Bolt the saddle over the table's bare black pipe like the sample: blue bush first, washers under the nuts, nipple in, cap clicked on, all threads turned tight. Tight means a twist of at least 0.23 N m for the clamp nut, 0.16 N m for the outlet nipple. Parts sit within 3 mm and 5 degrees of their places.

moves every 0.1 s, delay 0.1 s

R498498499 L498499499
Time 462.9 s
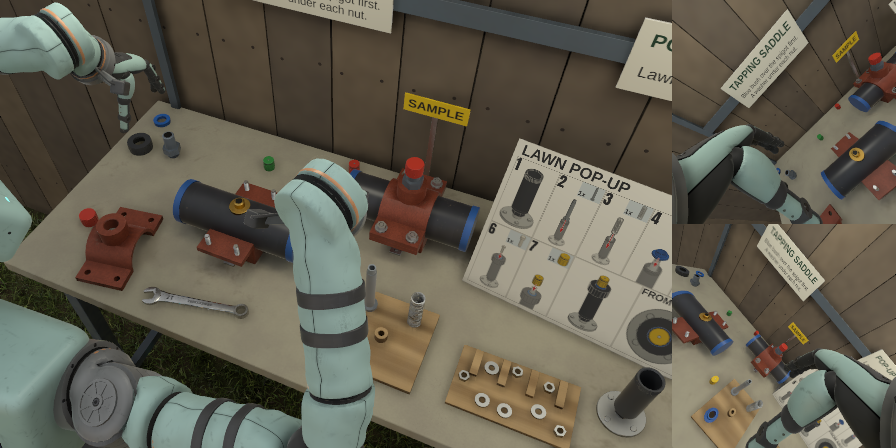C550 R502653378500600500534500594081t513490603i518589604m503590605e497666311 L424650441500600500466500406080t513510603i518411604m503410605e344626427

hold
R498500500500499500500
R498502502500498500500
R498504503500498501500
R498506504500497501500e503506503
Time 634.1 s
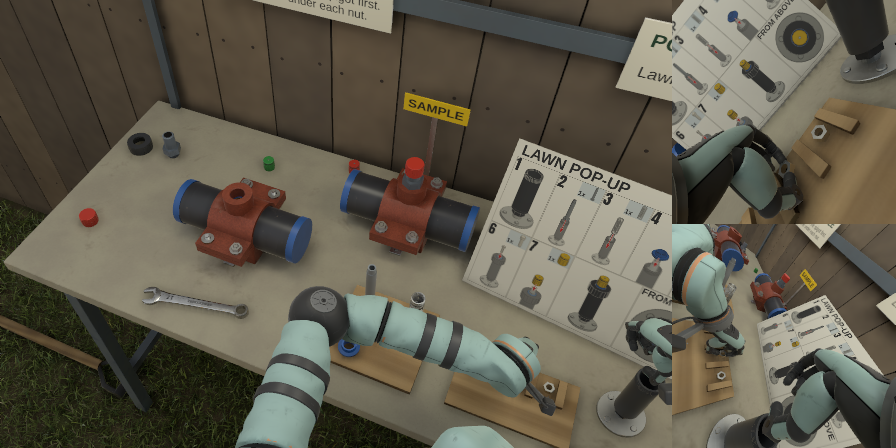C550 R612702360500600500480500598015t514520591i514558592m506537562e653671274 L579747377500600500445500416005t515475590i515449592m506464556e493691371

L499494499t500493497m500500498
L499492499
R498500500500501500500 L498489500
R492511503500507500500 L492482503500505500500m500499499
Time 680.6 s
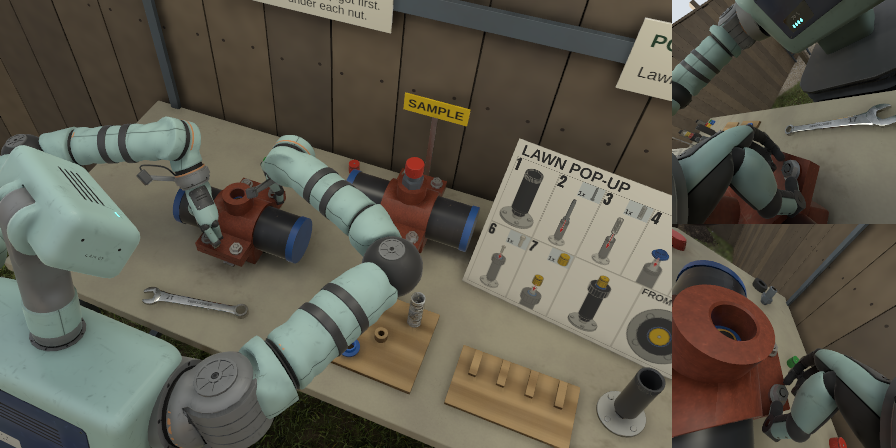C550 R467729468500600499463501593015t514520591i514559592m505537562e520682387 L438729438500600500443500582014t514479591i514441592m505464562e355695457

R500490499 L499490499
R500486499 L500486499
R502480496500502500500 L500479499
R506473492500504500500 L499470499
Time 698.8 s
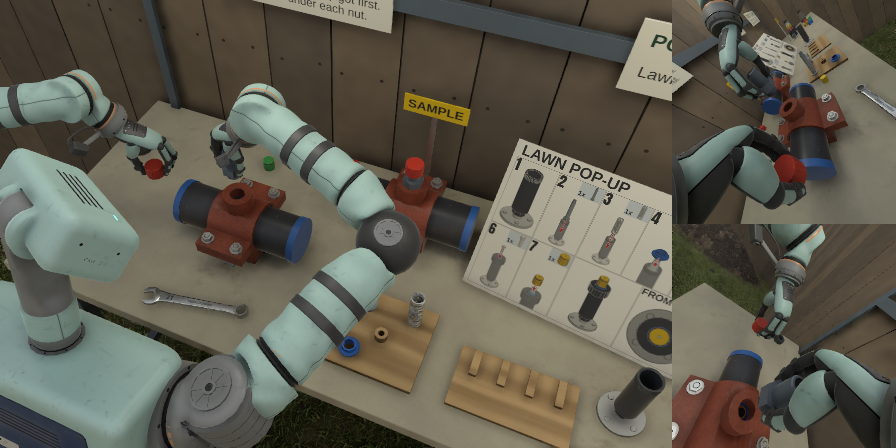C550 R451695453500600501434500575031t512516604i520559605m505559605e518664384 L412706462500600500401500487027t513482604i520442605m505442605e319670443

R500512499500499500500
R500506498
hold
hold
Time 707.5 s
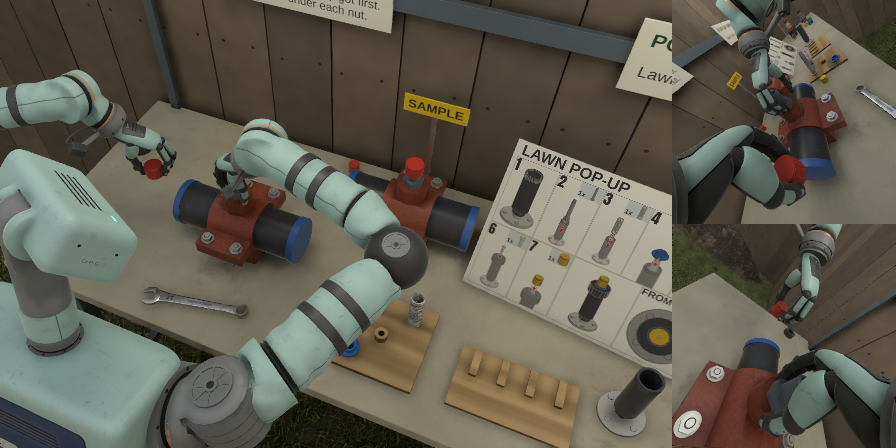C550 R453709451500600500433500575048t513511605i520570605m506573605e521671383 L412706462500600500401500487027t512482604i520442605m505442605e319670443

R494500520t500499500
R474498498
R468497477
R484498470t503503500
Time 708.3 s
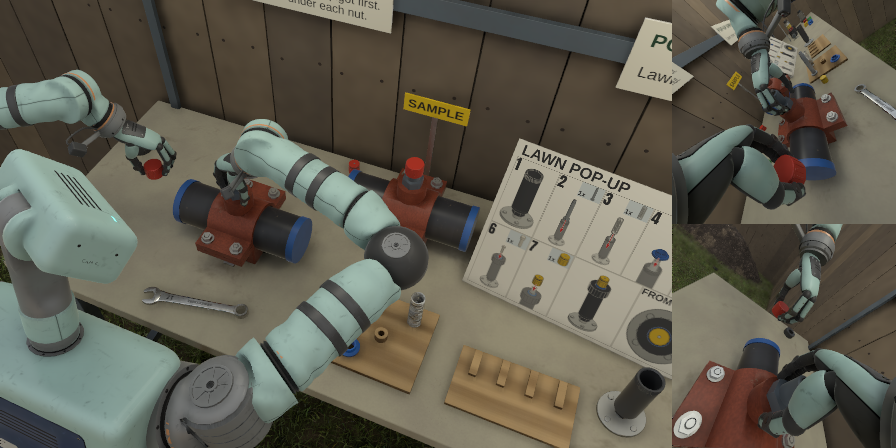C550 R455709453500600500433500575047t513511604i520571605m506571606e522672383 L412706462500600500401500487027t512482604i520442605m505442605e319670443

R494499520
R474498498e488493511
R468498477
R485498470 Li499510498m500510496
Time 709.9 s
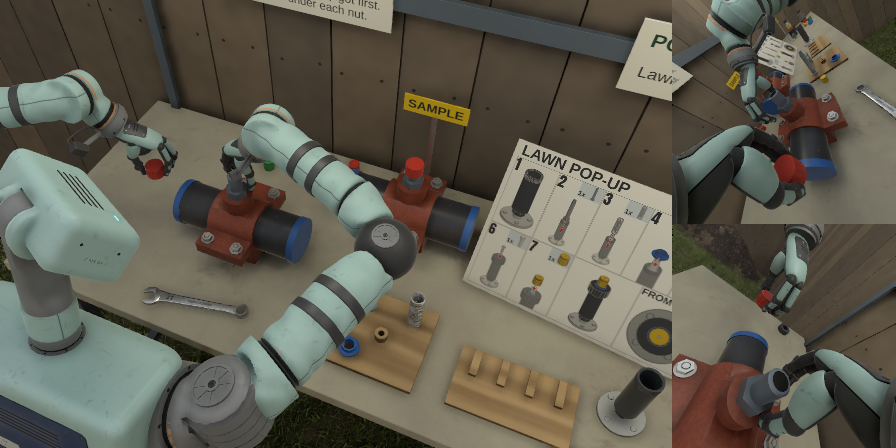C550 R454710459500600500434500575045t513510604i520568605m505568605e518672388 L412706462499600500401499487027t513482604i520442606m505442605e319670443

R472498471
R484498469
R505498477t507507501
R525499499t502503500
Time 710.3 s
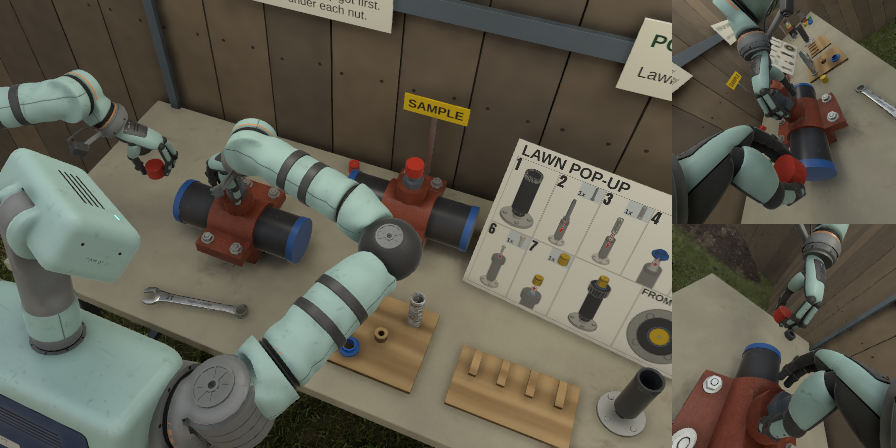C550 R449709449500600500434500575046t513510604i520568605m505568605e521670384 L412706462500600500401500487027t513482604i520442606m505442605e319669443

R532499520t500501500
R516500527
R494499521
R476498498
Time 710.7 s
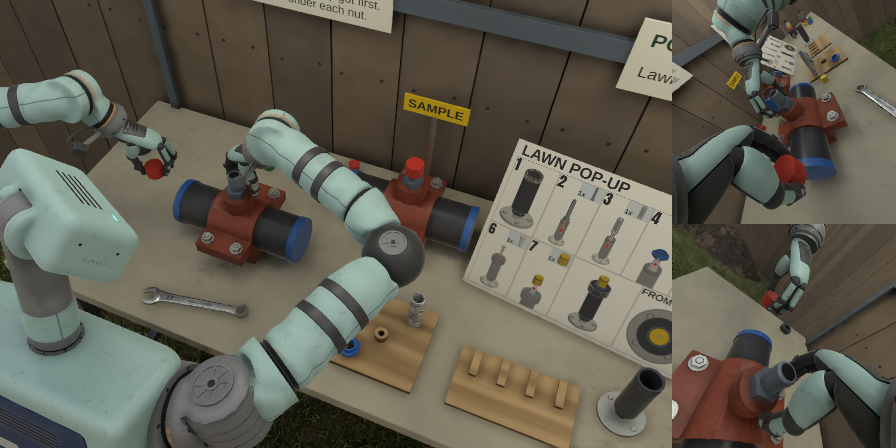C550 R454710458500600499433501575045t513511604i520568605m505568605e518672387 L413706462499600500401499487027t513482604i520442606m505442605e319670443

R469497477
R484498470
R506498477t506507501
R525499499t502503500
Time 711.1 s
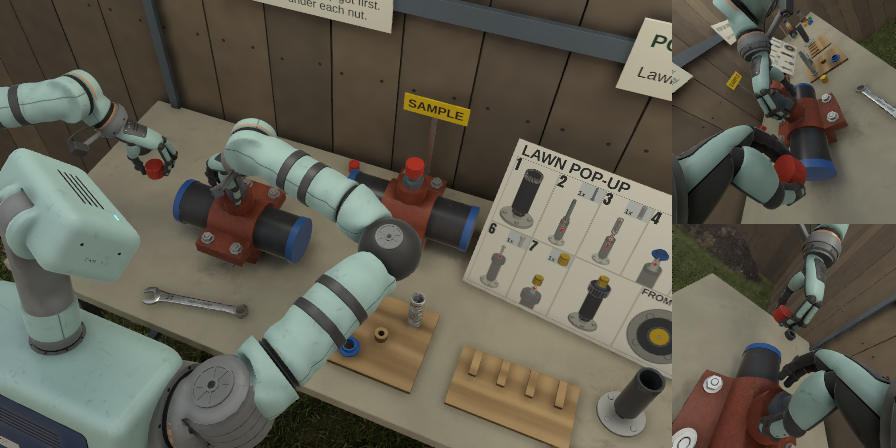C550 R449710449500600500434500575046t512510605i520568605m505568605e521670384 L412706462500600501401500487027t513482604i520442606m505442605e319669443

R531499520e503505498
R516500527e493503509
R494499520e486504517
R475498498e488499513
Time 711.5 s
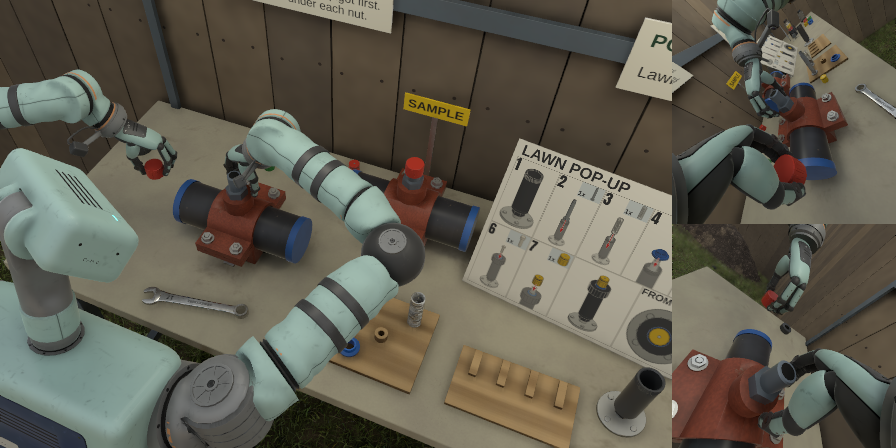C550 R454710458500600499433501575045t513511604i520568605m505568605e519671386 L413706462499600500401499487027t513482604i520442606m505442605e319670443

R470498479e494492504
R488497482
R510498495t506507501
R514499501
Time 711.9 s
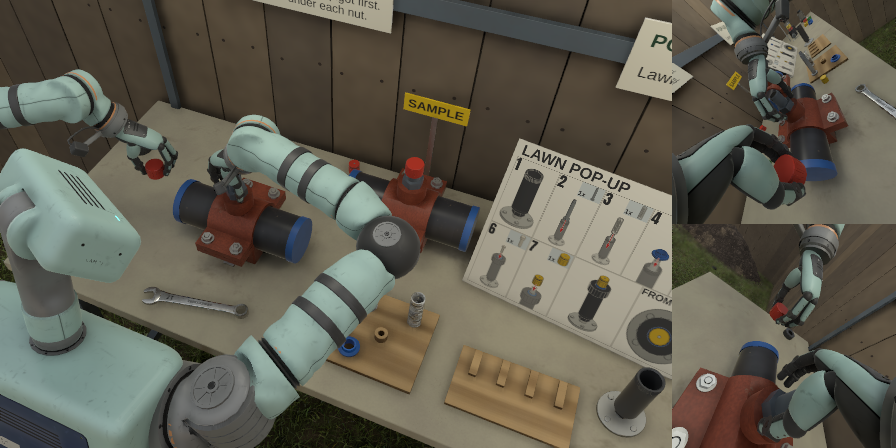C550 R449709453500600500434500575046t512509604i520568605m505568605e518669386 L412706462500600501401500487027t513482604i520442606m505442605e319670443

hold
Rt499500500
hold
hold
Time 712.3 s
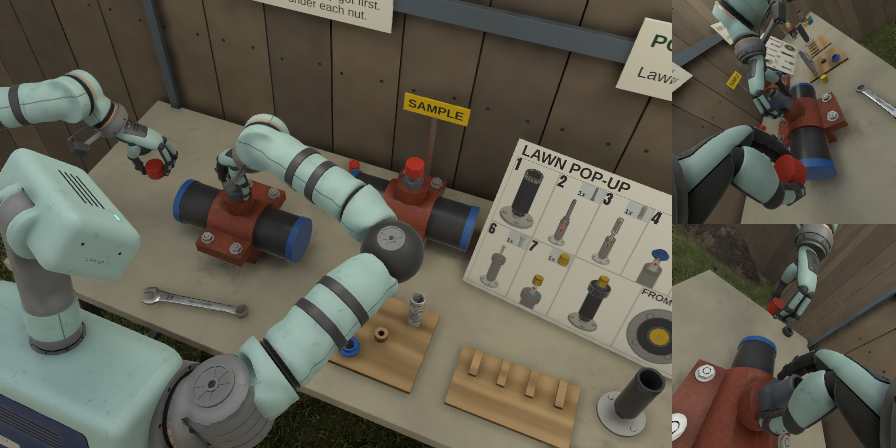C550 R452710453500600500434500575044t513511605i520568605m505568605e520670385 L412706462499600500401499487027t513482604i520442606m505442605e319670443

hold
R500499499500492500500t500497500i500503500m500503500
R499500499500483500500
R499500498500480500500i500502500m500502500
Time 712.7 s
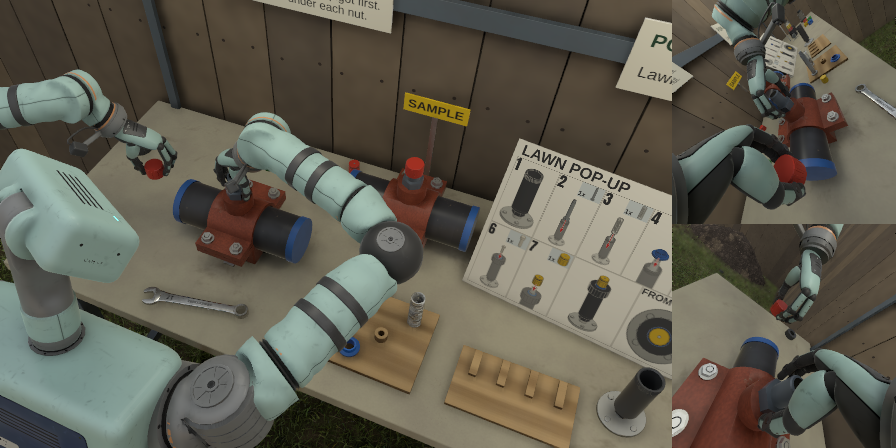C550 R451710453500600500427501569047t512510605i520569605m505569605e520671385 L412706462499600500401500487027t513482604i520442606m505442605e319670443

R500500498500482500500
R500499498500489500500
hold
hold
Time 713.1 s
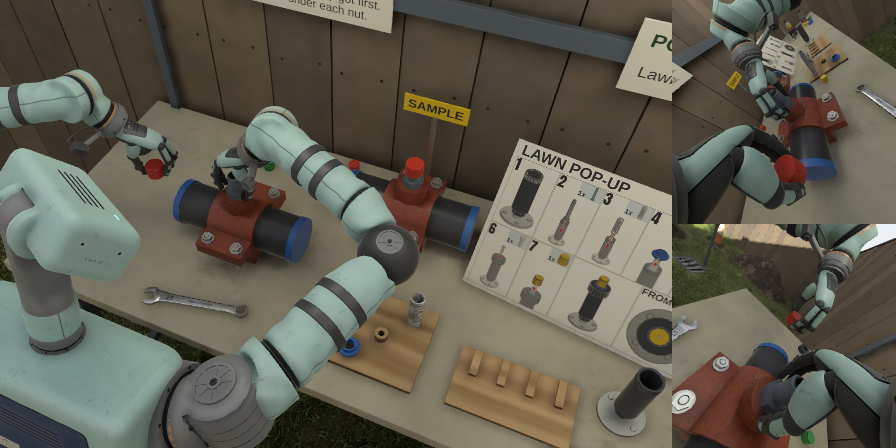C550 R451710453500600500414501552050t512508605i520570605m505570605e519675387 L412706462499600500401499487027t513482604i520442606m505442605e319670443

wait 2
Rt500505500i500495500m500495500
hold
Ri500495500m500495500
Rt500504500i500495500m500495500
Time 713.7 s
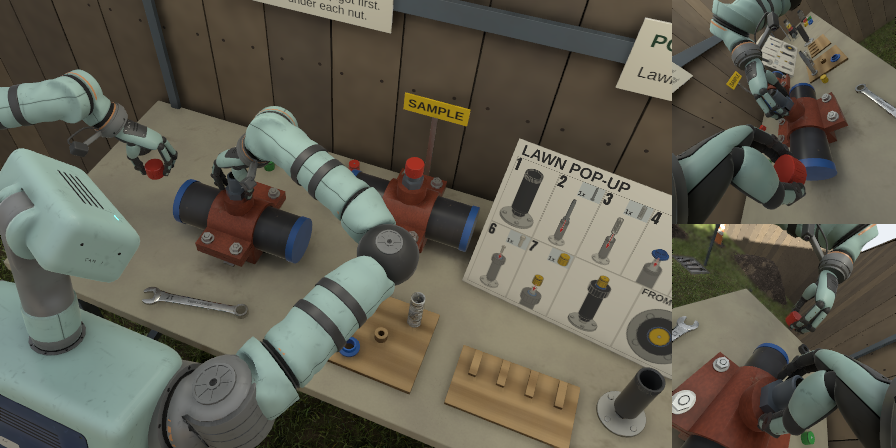C550 R451710453500600499415501552042t513512605i520566605m505566605e519675387 L412706462499600500401499487027t513482604i520442606m505442605e319670443

Rt500504500i500495500m500495500
Rt500504500i500495500m500495500
Rt500500499i500495500m500495500 Lt503479494i498511497
Rt500506499i500497499m500497499
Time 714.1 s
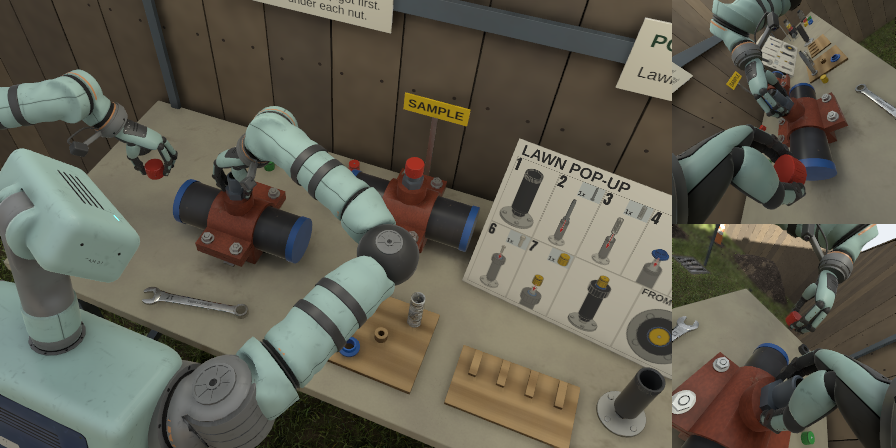C550 R451710453500600499415501552034t513515605i520561606m505561606e519675387 L412706462499600500401500487027t513482604i520442606m505442605e319670443

Rt502522494i499490497m500490496
Rt504536487i498484495m499484493
R501498499501504501500t504539484i498482494m499482492
R500498499501511500500t504539484i498480494m499481492
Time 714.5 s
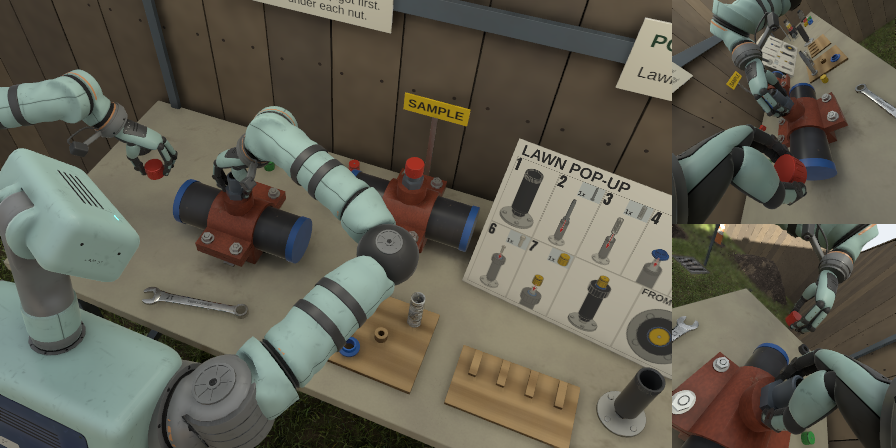C550 R451710453500600500415500553030t513517604i520560605m505560605e519675387 L412706462499600500401499487027t514482604i519442606m505442605e319670443

R500498499500515500500
R501498500500517500500 Lt501479494
R501498500500517500500t508539483i497482494
R501498500500517500500
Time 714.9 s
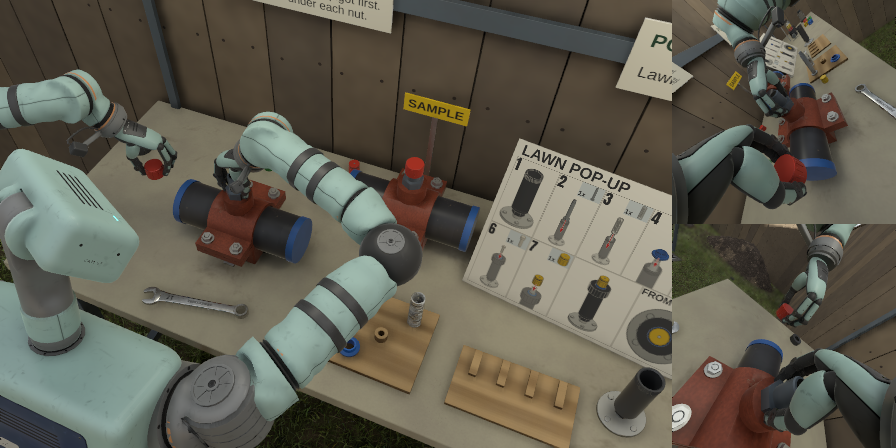C550 R451710453500600500429500570030t509517604i521558605m505560605e520671385 L412706462500600500401500487027t514482604i519442606m505442605e319670443

R502498500500514500500
Rt511539483m499480492
hold
R502498500501501500500
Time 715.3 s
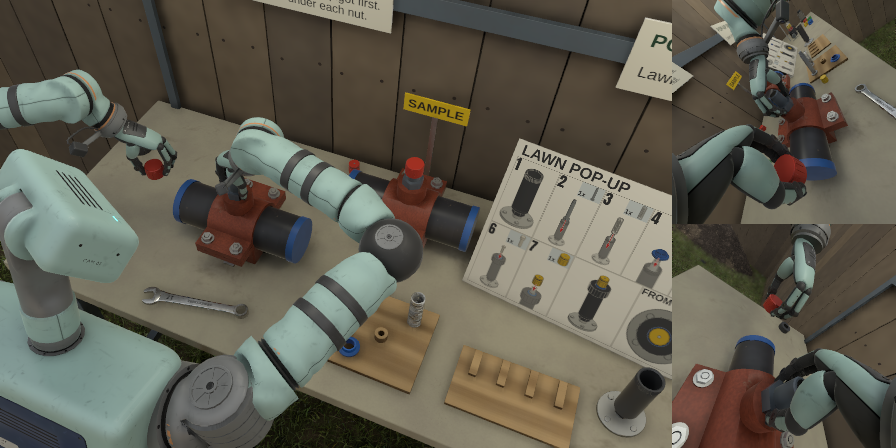C550 R451710453500600499439501580030t508517604i520558605m506560605e519669385 L412706462500600500401500487027t514482604i519442606m505442605e319670443

Lt500479494m501509497
Rt512539483
Rt506521495i499491498m499489497
Rt499500500i500499500m500499500
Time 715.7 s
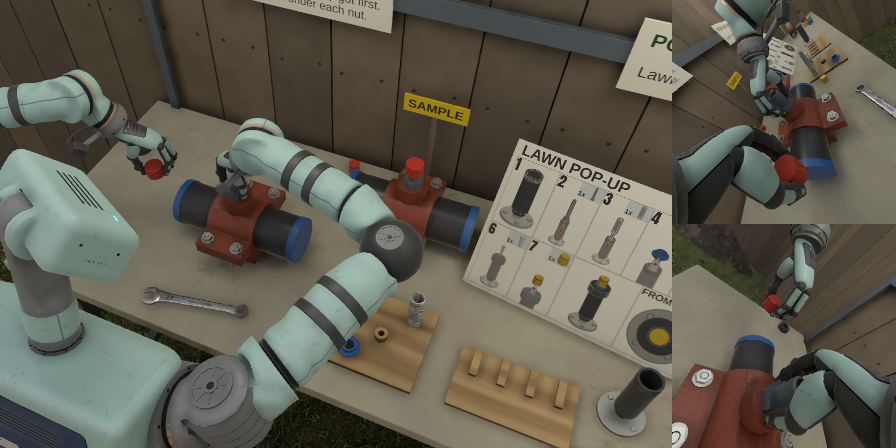C550 R451710453500600500440500580030t509517604i520558605m506560605e520669385 L412706462499600500401500487027t512482604i520442606m506442605e319670443

Rt499499500i500501500m500501500
Rt500499500i499501500m500501500
Rt500499500i499502500m500502500
Rt500498500i500503500m500502500
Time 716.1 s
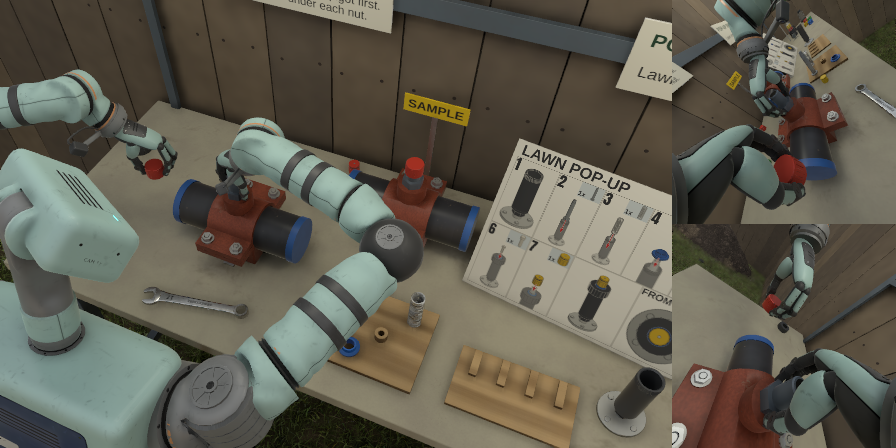C550 R451710453500600500440500580035t509514604i520560605m506563606e520669385 L412706462499600500401500487027t512482604i520442606m506442605e319670443

Rt502492499i500509500m499508499
Rt503492500i500510500m499510500
Rt503495500i500507500m499506500
Rt502499500m500501500
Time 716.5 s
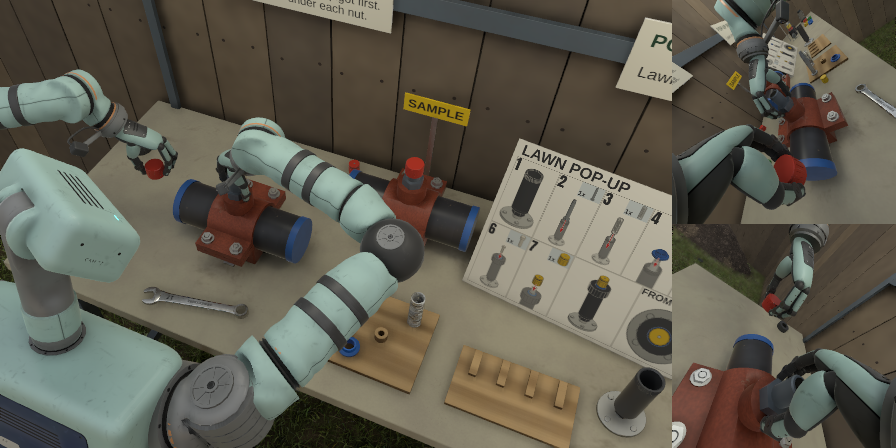C550 R451710453500600500440500580050t511507604i520569605m506571606e520669384 L412706462499600500401499487027t512482604i520442606m506442605e319670443

hold
Rt501501500
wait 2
Lt503479494
R500497499
R500491499
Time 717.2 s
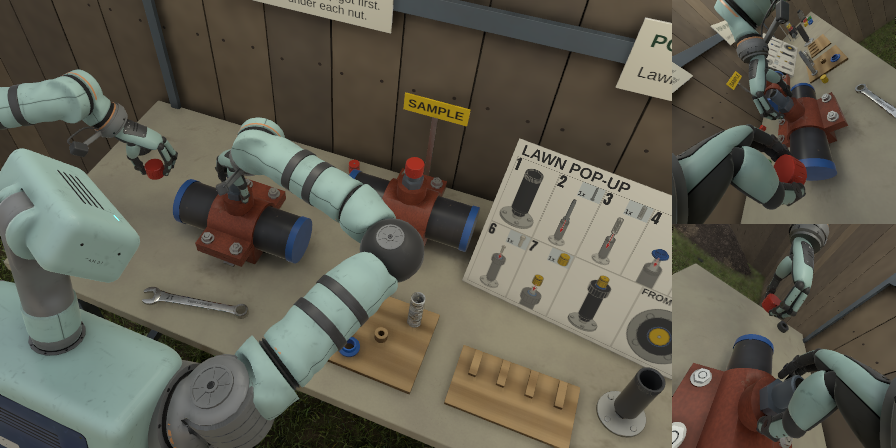C550 R451710453500600500440500580050t512508604i520571605m506571605e520669384 L412706462499600500401499487027t513482604i520442606m506442605e319670443

R500484498
R500479498
R500478499 L500496498
R500479499 L502483498
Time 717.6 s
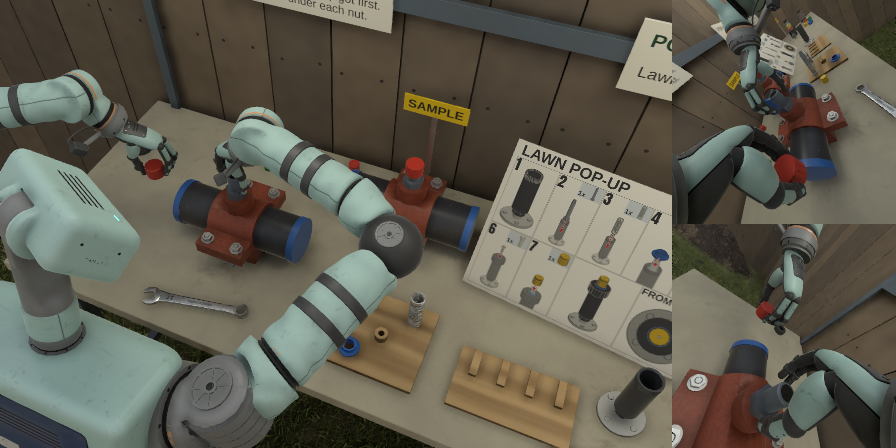C550 R451702453500600500440500580050t512508604i520571605m506571605e519665384 L412706462499600500401500487027t513482604i520442606m506442605e319669443

R501480498 L506469498
R505476496 L518463495
R511472494 L531464491
R524476489 L542474488
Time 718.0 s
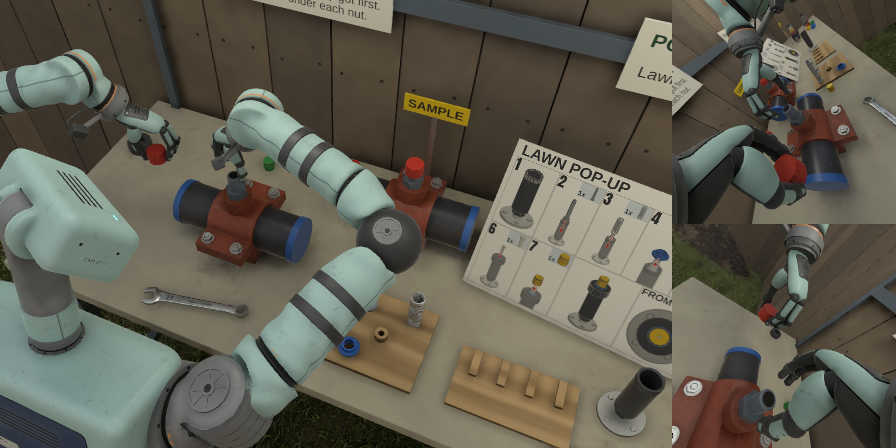C550 R453692452500600500440500580050t512508604i520571605m506571605e519660382 L420692460499600500401499487027t513482604i520442606m506442605e327664446

R535483483 L548485486
R542490480 L549494487
R543497479e520503469 L545499487500501499500
R541506480 L539502488
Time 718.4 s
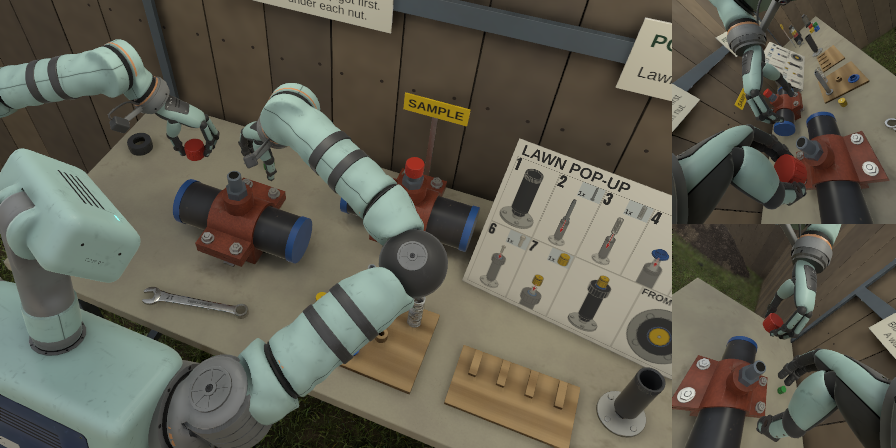C550 R471688445500600501440499580050t512508604i520571605m506571605e528661369 L441688456499600500401499488027t513482604i520442606m506442605e346661451

R536513481 L532504490
R528523486 L522509494
R518529491 L513512497
R509530496 L505508498
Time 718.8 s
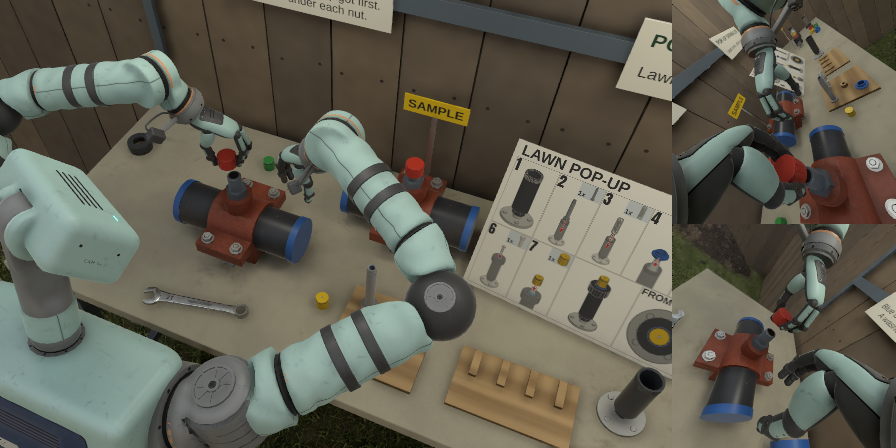C550 R484698439500600500440499580050t512508604i520571605m506571605e534666358 L452692453499600500401499488027t513482604i520442606m506442605e356662452

R502527498
R499523498 L498498499500500499500
R499518499
R499510499 L499499499
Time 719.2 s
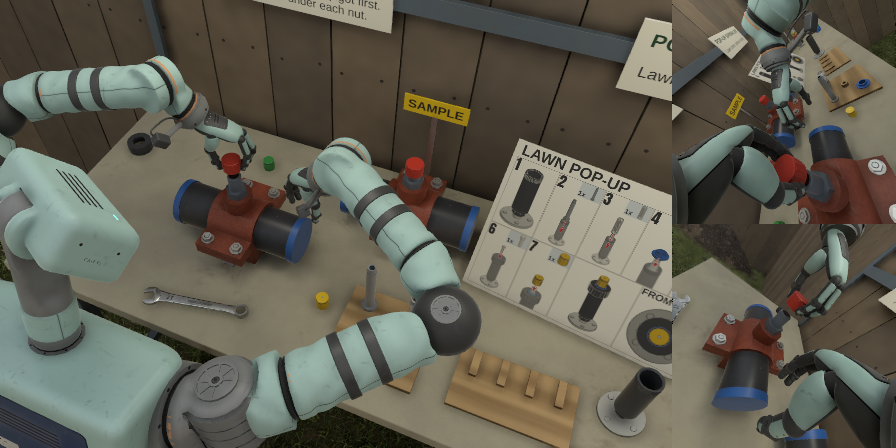C550 R485709439500600500440500580050t512508604i520571605m506571605e536671357 L452693453500600500401500488027t513482604i520442606m506442605e357662452

hold
hold
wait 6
R498498500 L498498500
hold
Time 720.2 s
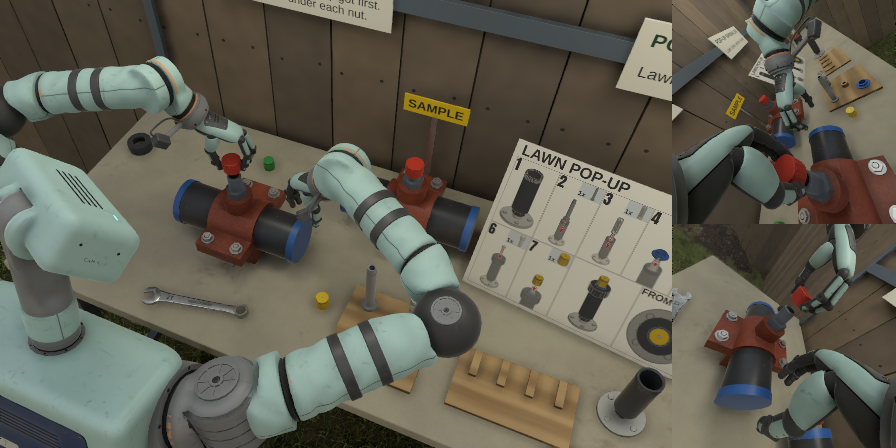C550 R485710439500600500440500580050t512508604i520571605m506571605e536671357 L452693453500600500401500488027t513482604i520442606m506442605e356663452

hold
hold
Re501506504 L500505499t503470489i498515495m498515494e502510503
L500511499t505463484i498519493m498519492
L499513500t505462483i498520493m499519491
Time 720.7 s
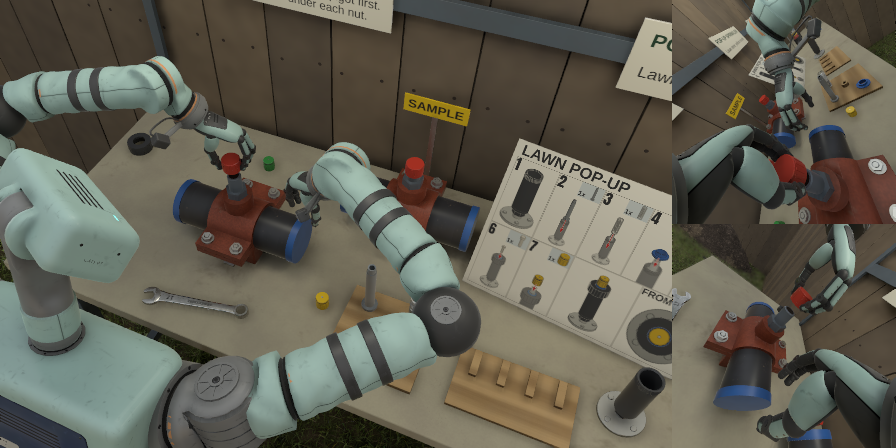C550 R485710439500600500440500580050t512508604i520571605m506571605e536673358 L452695453500600500401500488026t513481604i520442605m505442605e357666454

L499510500t504461482i498521492m500520491
L498511498
L499509498
L499508499
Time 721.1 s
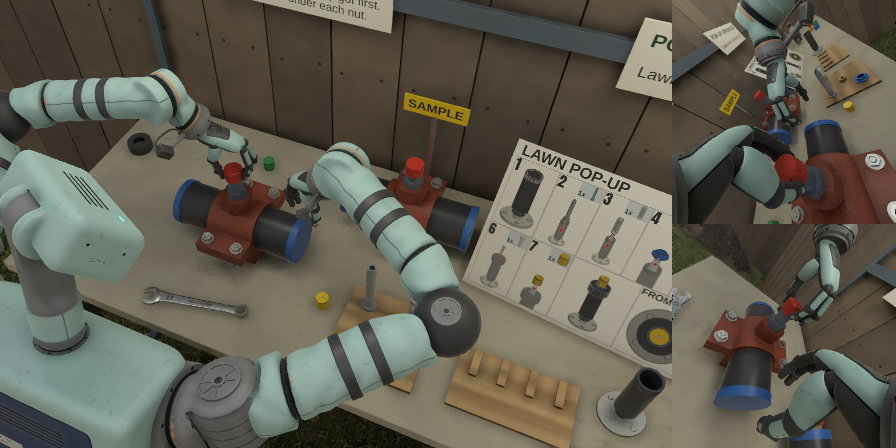C550 R485710439500600500440500580050t512508604i520571605m506571605e536673358 L452700453500600500401500488025t513481604i522443605m506443605e356667454

L499508500
L499506499
L499506499
L499509499
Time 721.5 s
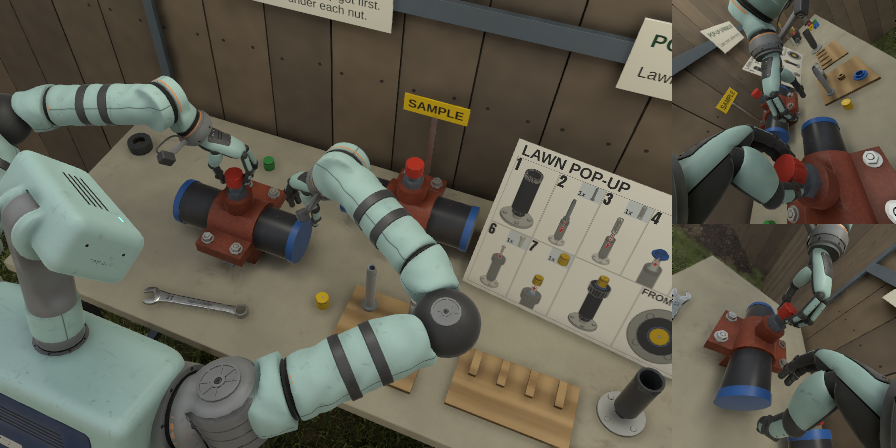C550 R485710439500600500440500580050t512508604i520571605m506571605e536673358 L452703453500600500401500488025t512481604i522444605m507442605e356669454

L499511500t507461482i495519493
L499514500500500501500t506461482
L499515500
L499514500
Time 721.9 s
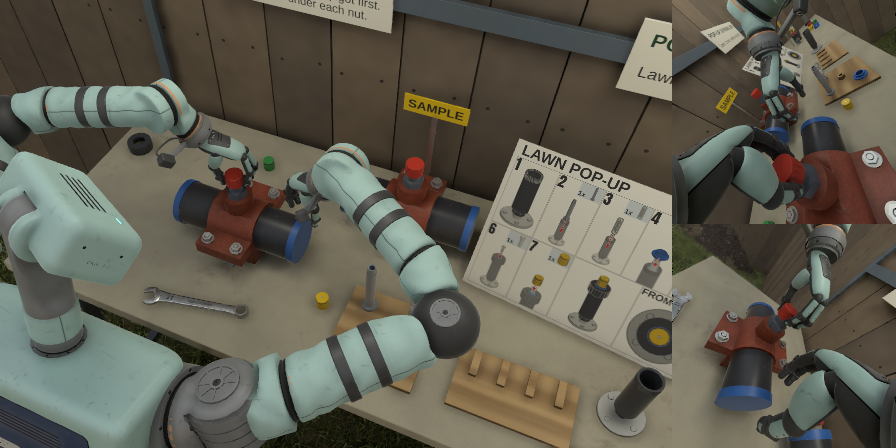C550 R485710438500600500440500580050t512508604i520571605m506571605e536673358 L452704453501600501401501488025t510481604i521444605m506443605e356670455

hold
hold
L499507501
L499496500
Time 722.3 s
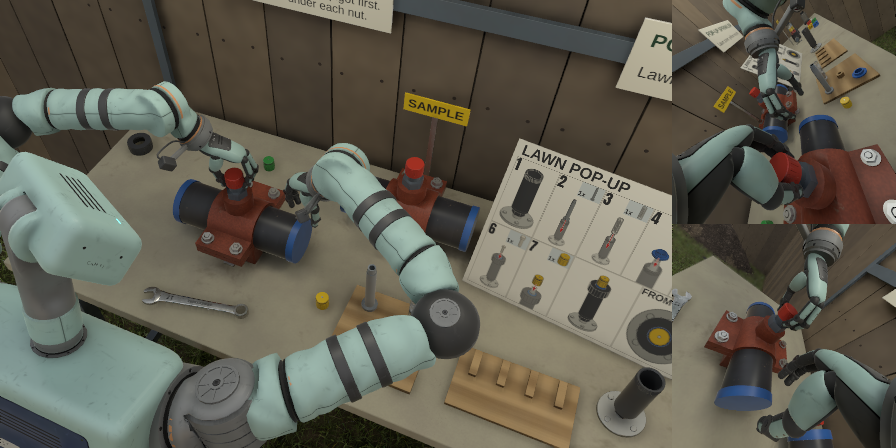C550 R485710439500600500440500580050t512508604i520571605m506571605e536673358 L452707453500600500401500488019t510478604i520447604m506446604e356671455

L499493500t506464483m498516493
L500490500
L500489500
L500488500
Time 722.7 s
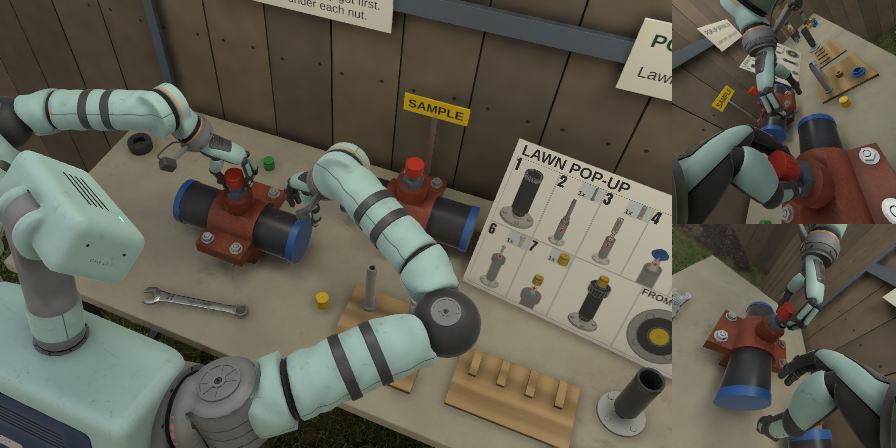C550 R485710439500600500440500580050t512508604i520571605m506571605e536673358 L452706453500600500401500488020t511479604i520446605m506445604e356671455

hold
hold
hold
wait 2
L500478499
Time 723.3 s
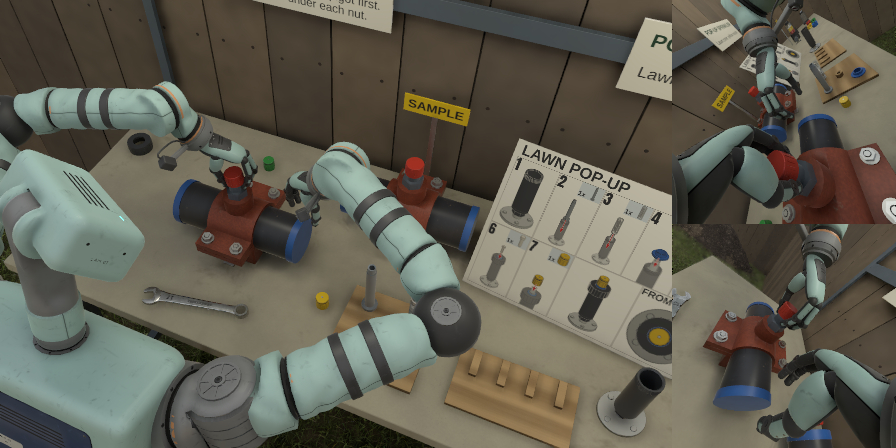C550 R485710439500600500440500580050t512508604i520571605m506571605e536672358 L452706453500600500401500488019t511478604i520446605m506445604e356670455

L500467499
L500464499
L500468498
L499482497t505477488i498517493m499513494
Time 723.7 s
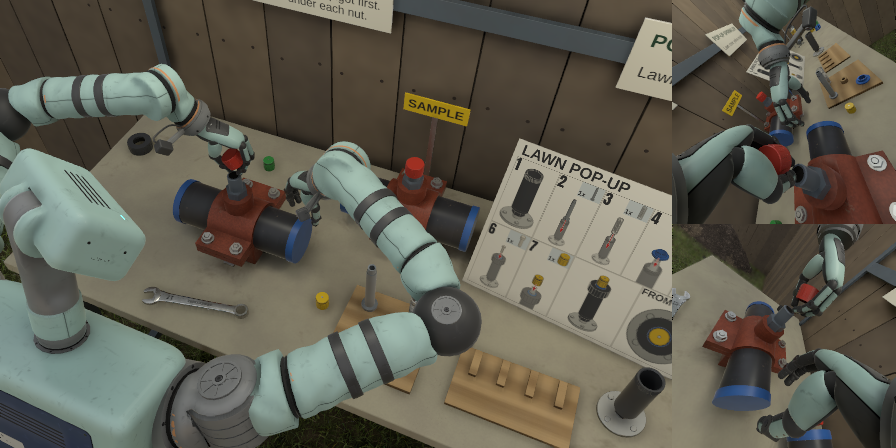C550 R485710439500600500440500580050t512508604i520571605m506571605e536672358 L452694453500600500401500488000t512463599i519453602m505457599e357664453

Lt504481491i498515495m499507498
Li497513496
Lt504481491i496511497
Lt503487495i497509498m501501500
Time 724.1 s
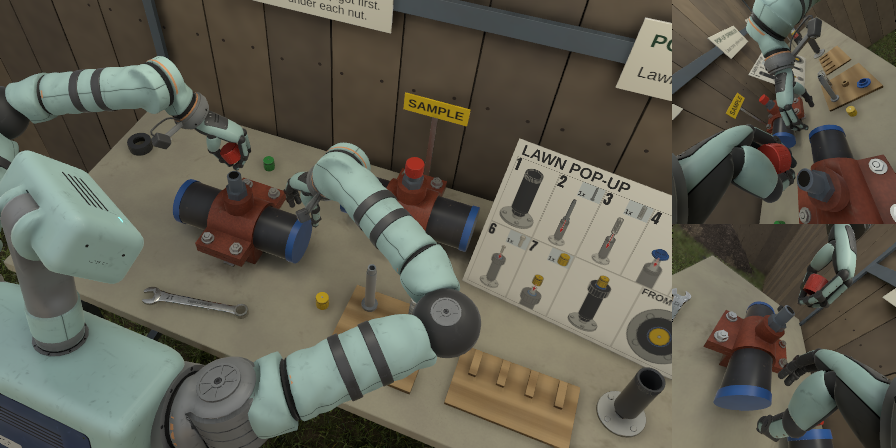C550 R485710439500600500440500580050t512508604i520571605m506571605e536673358 L452693453500600500401500488000t512464600i521453603m503460600e357664453

Lt502493499i497507499m501498502
Lt502496500i497506499m501497502
L499498499i498507498
Lt502493498
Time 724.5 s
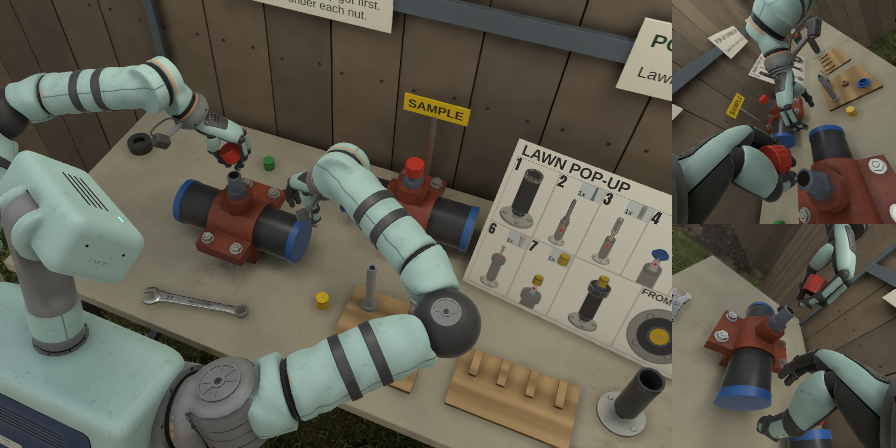C550 R485710439500600500440500580050t512508604i520571605m506571605e536673358 L452693453500600500401500488001t512468602i520451604m504457602e357664453

hold
L498498499t501490497i499508498m500502500
L495493500
L492488503499500499500
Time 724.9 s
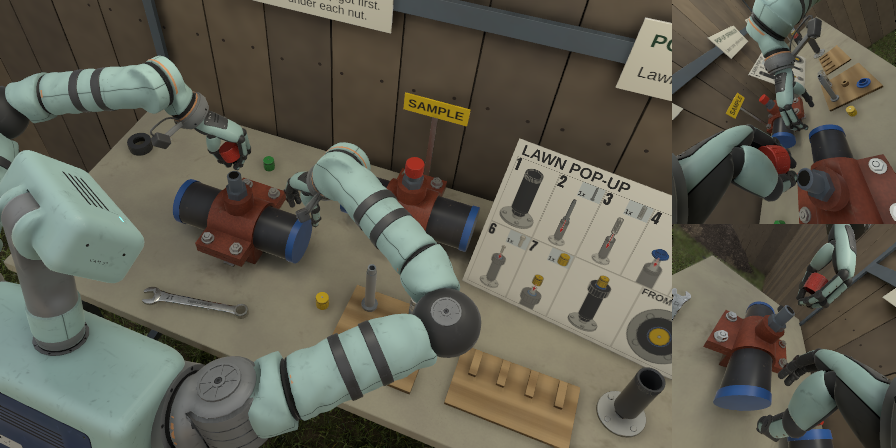C550 R485710439500600500440500580050t512508604i520571605m506571605e536673358 L451692453500600500401500488000t512467602i520453604m505458602e356664453

L485488506498500499500
L478491510497500499500
L472493513497500499500
L467495515497500499500
